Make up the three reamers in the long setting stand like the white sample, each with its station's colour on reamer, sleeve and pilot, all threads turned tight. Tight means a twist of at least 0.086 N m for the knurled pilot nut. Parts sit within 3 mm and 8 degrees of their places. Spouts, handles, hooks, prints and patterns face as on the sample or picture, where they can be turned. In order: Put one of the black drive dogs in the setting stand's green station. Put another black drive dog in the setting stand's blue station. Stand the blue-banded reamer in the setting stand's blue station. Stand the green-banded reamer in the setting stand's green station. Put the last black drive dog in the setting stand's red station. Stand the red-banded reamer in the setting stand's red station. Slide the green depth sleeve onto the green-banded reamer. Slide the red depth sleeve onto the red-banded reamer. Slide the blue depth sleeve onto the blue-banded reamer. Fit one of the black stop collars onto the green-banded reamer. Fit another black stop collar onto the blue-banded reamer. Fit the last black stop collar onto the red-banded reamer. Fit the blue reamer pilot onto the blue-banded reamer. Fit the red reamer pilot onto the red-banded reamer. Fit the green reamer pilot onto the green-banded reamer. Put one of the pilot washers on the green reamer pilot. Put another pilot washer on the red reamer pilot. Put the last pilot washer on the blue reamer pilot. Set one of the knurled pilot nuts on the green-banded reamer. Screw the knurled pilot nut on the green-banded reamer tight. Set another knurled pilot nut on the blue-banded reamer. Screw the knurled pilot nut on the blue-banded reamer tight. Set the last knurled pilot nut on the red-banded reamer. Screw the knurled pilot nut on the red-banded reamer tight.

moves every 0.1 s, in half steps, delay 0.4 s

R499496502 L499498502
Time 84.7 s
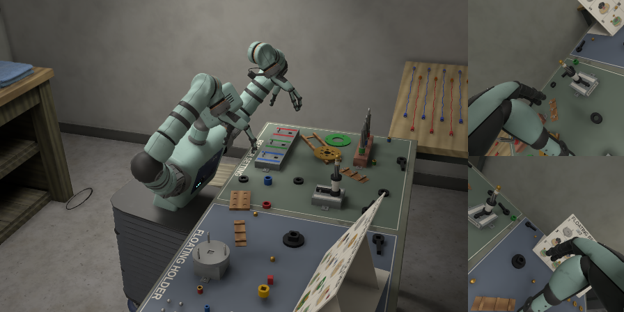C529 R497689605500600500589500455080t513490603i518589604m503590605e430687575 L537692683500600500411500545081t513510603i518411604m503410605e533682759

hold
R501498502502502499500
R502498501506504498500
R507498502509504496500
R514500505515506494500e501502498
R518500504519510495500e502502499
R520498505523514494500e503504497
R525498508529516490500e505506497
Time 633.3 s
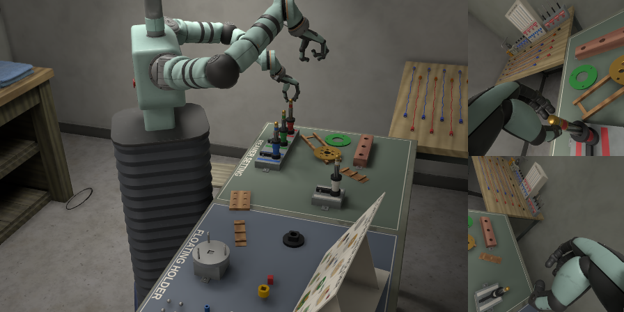C529 R555639644500600500598500519014t514521591i514558592m505536562e487623588 L549716754500600499420499440015t513475604i520447606m506447605e489661800

L495498503498596501500t501490497i499504498m499503498
L495498503498610501500t501484494i499505497m499503497
L497498503500612500500t501486495
L499498502500612500500i498507497m500506497e457488557
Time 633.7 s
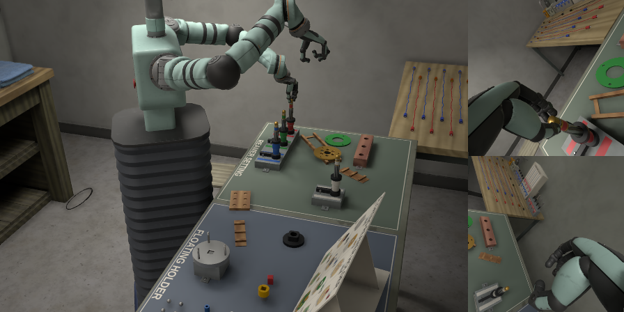C529 R556639643500600500598500519014t514521591i514558592m505536562e487623588 L549716754500600500435500424009t512474605i520453606m506452606e489661799

L498496501498612501500t500489496i498508497m500507497
L498496501498610501500
L501496502498606499500t499488496
L501496504498604499500
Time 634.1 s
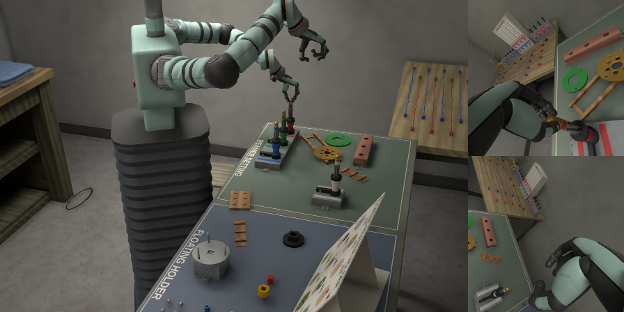C529 R555638644500600500598500519014t514521591i514558592m505536562e487623588 L549717754499600501400499495006t514470604i521452605m505451605e479661813

L501496502498606501500
L500494500498608501500
L499494498496610501500
L498496499498612501500
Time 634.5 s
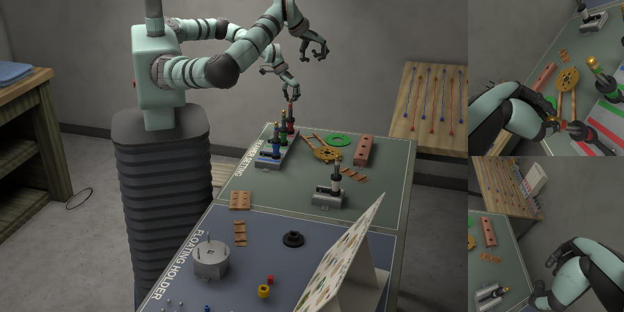C529 R555639644500600500598500519014t514521591i514558592m505536562e487623588 L549717754499600502428498569006t514470604i520453605m505451605e477660816

L497494497498600499500
L495494497500560500500
hold
hold
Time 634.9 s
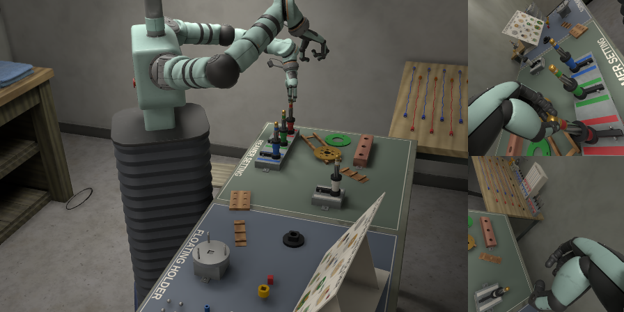C529 R555639644500600500598500519014t514521591i514558592m505536562e487623588 L549717755500600500502500600006t513470604i520453605m505451605e487665802

hold
L497494503500500500500
hold
Lt499489496i498506498
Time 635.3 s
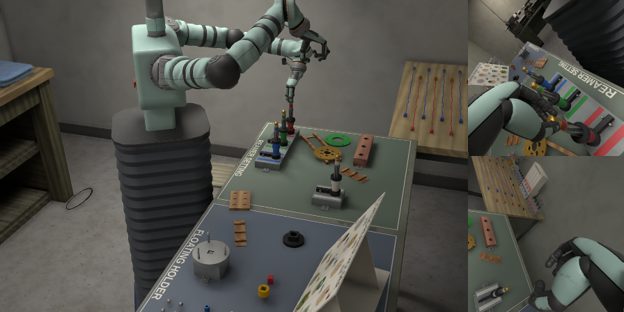C529 R556639643500600500598500519014t514521591i514558592m505536562e486623588 L549717754500600500538500592006t513470604i520453605m505451605e491664794

L498496501500470500500t500494498i499503499m500503499
L496496501502426499500t501500500i501500500m500499500
L495496503501398498500t501501500i500499500e446498593
L493496506499390498500t501501500i500498500m500498500
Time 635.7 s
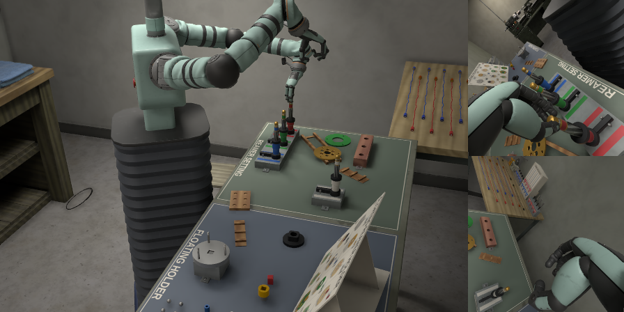C529 R555638644500600500598500519014t514521591i514558592m505536562e486623588 L549717754500600500538500592006t513470604i520453605m505451605e491664794

L495496505498392499500t501502500i500497500m500498500
L499496502498394499500t500503500i500496500m500497500
L498498499498398499500t500503500m500497500
L497500495498402501500t500502500i500496500e495498505
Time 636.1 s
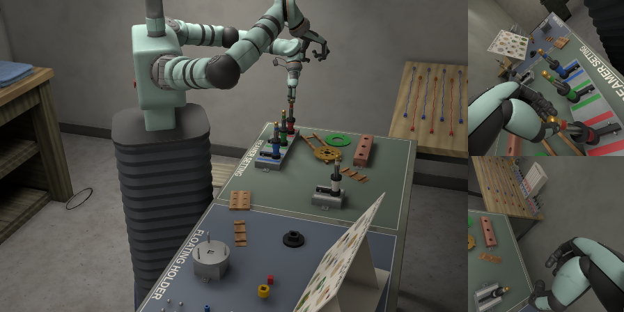C529 R555639644500600500598500519014t514521591i514558592m505536562e486623588 L549717754500600502482498598009t513472604i521452605m505449605e481663811

L497498497500400500500
L498496501501392498500t500501500
L501494502501388496500i499499500
L501494502501388498500
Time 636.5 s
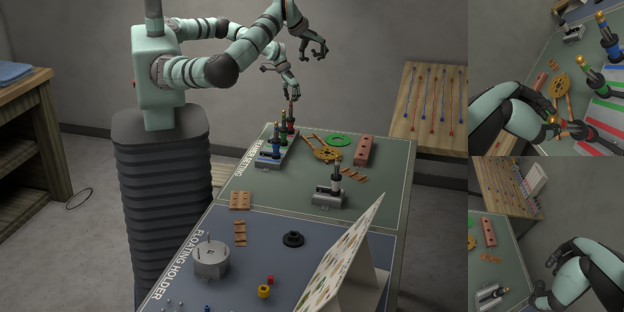C529 R555638644500600500598500519014t514521591i514558592m505536562e487623588 L549717755499600501418499557015t513475604i521448605m505446605e477657816

L499496502502388499500t500497500i499504500m500504500
L498498501502388499500t500496500i500505500m500505500
L498498499502402499500i500505500m500506500
L498496501502444499500t500496501i500505500m500506500
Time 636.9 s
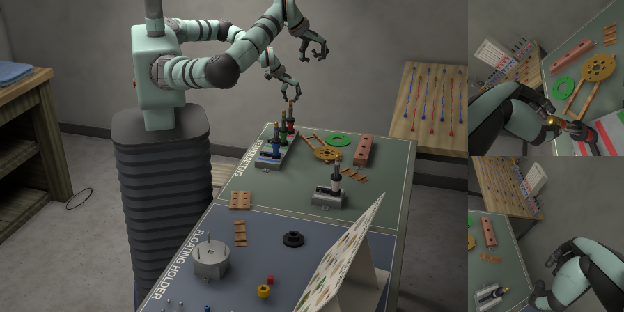C529 R555639644500600500598500519014t514521591i514558592m505536562e487623588 L549716754500600499402500480018t513476604i520446605m505445606e484660808

L497496503502496501500i500505500m500504500
L495498503501554502500t500501500i500506500m500500499
L493500504500594500500t500495498i500502499m500503498
L495498503500608500500t500489496i499503498m500505497
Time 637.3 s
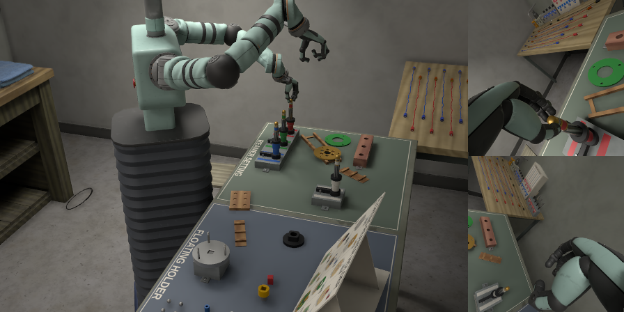C529 R556639643500600500598500519014t514521591i514558592m505536562e487623588 L549716754501600499441500419010t513473604i520450605m505450606e492660795

L497498503500612500500t501484494i499504497m500508497e454494568
L499498502500612500500
L498498501498612501500t500487496i499505498
L498498501498610501500t499488496i498506498
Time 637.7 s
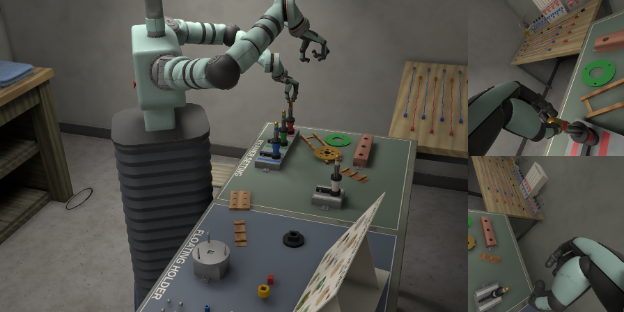C529 R555639644500600500598500519014t514521591i514558592m505536562e487623588 L549717754500600500412500453008t513473605i520453606m505451605e484663807

L499496502498608501500t498488496
L501496504498606501500
L501496504498604499500
L500496500498608499500
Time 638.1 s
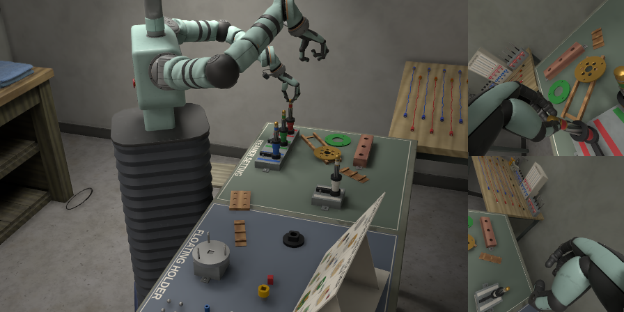C529 R555639644500600500598500519014t514521591i514558592m505536562e487623588 L549717754499600501403499524006t515471604i521453605m505452606e478660815

L498496499498612501500
L498496499498612501500
L498496499500596500500t498490497i499504498m500506497
L498496499500518500500t499497499i500502499m500502499
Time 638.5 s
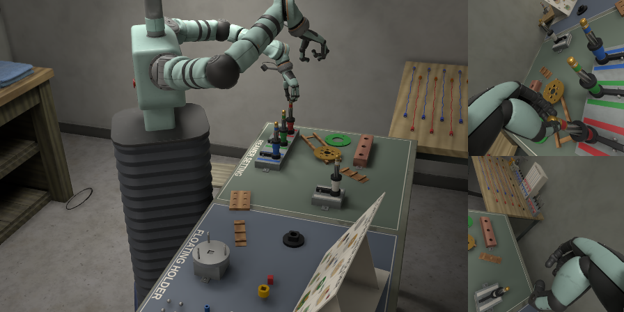C529 R555639644500600500598500519014t514521591i514558592m505536562e487623588 L549717755500600501459499591006t515471604i520453605m505452606e480663811

L496496501502434499500t500501500i500499500m500499500
L493496506502396499500t500501500i500498500m500498500
L494496508502390499500t501501500i500498500m500498500e453476572
L497498505500392500500t501502500i500497500m500498500
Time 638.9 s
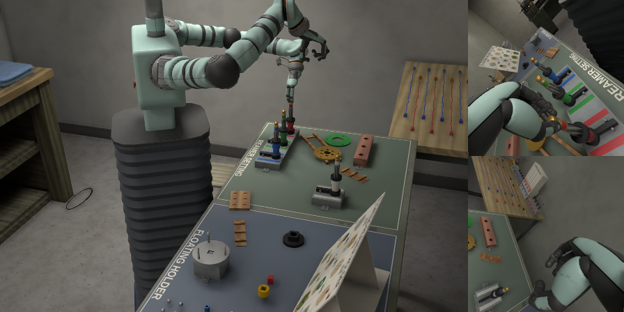C529 R556639644500600500598500519014t514521591i514558592m505536562e487623588 L549717754500600499527501596006t514471604i520453605m506452606e488665799

L498498501499396498500t500504499i500495500m500494499
L497498497499398498500t499504500i500495500e490474517
L498496494498400499500t498502500m500497499e496510501
L499496496498398499500
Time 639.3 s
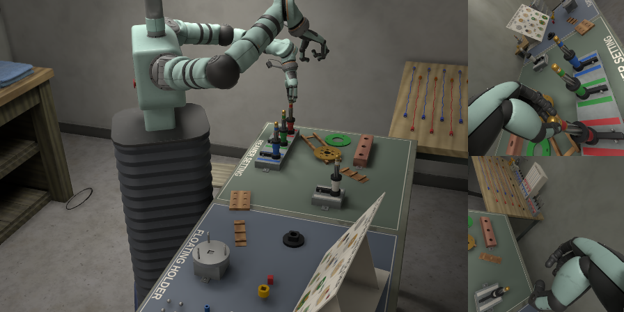C529 R555638644500600500598500519014t514521591i514558592m505536562e486623588 L549717755499600502455498589011t514473604i520451605m506449606e479660814

L498494501499392498500
L497496503501388498500
L498496501501388498500
L500496500502388499500t500495500i500504500m500504500
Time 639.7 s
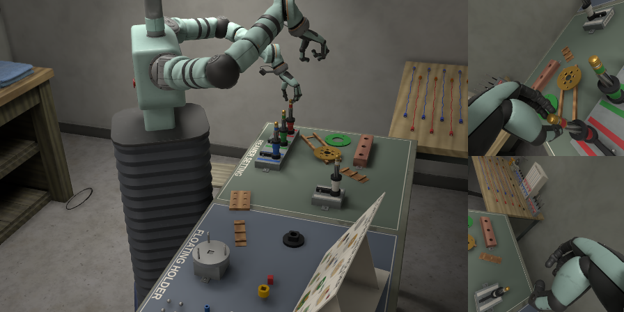C529 R556639644500600500598500519014t514521591i514558592m505536562e487623588 L549717754499600500406499533019t514477604i520446605m506444605e478659815

L498498501502390501500e552490416
L498496499502420499500m500504500
L496492499502464499500t500496500i500504500m500505500
L495494503502518501500t500496500i500504500
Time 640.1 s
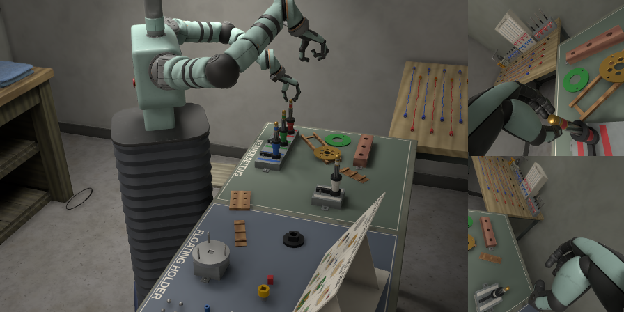C529 R555638644500600500598500519014t514521591i514558592m505536562e487623588 L549717754500600499412500452019t513477604i520445605m506444605e487662803

L495496503501572502500t500499500i500504500m500503500
L495498505498602501500t500498500i499500500m500501500
L497498505500612500500t500493498i499502499m500503499
L497498503500612500500t500488495i499504498m499505497
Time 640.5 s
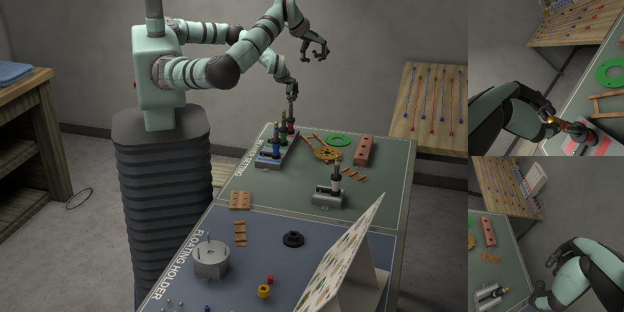C529 R556639643500600500598500519014t514521591i514558592m505536562e487623588 L549716754500600500441500419010t513472605i520450605m506449605e491660797

L498498501498612501500t500486495i499506498m499506497
L498498501498612501500
L498498501498608501500i499507498m500507497
L501496502498606499500t499488496
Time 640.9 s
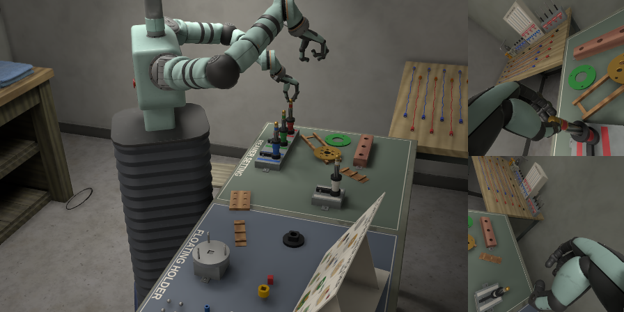C529 R555638644500600500598500519014t514521591i514558592m505536562e487623588 L549716754500600500404500471009t514472605i520451605m506450606e483662808

L501496504498606499500
L501496502498606501500
L499496498498608501500
L497496497496612501500
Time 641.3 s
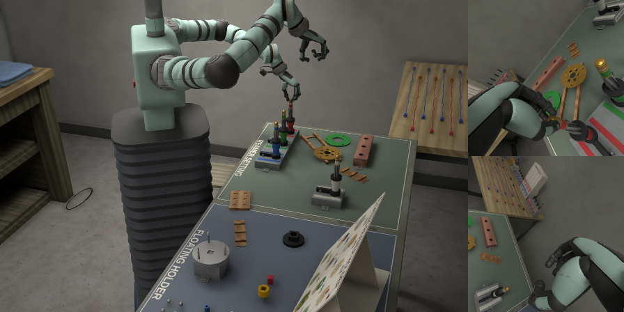C529 R555639644500600500598500519014t514521591i514558592m505536562e487623588 L548716754499600502419498559006t514469604i520452605m505450605e477660816

L498496499498612501500
L498496499498590501500
L497496497500546500500
L496496499
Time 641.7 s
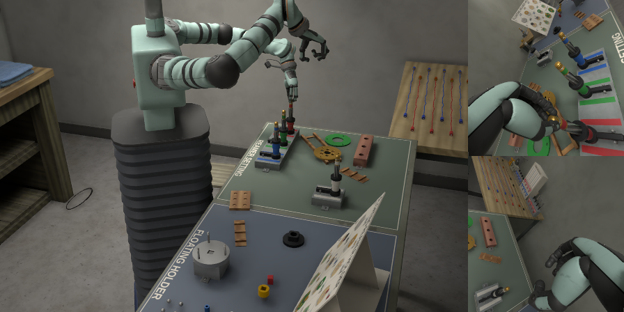C529 R555639644500600500598500519014t514521591i514558592m505536562e487623588 L549716755500600501487499599006t514469604i521452605m505450605e484665805

hold
L495496503500500500500
hold
hold
